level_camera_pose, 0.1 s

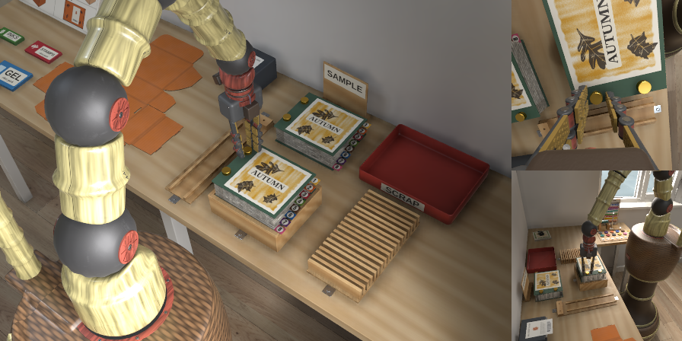R -110 1151 1101, 0 100 0, -77 0 -64, 30. Base. Camera 2075, -6 75 66, 100 8 0
R472788525500600500423500436030 B500500500

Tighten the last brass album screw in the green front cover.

R472788525499600501461500408030
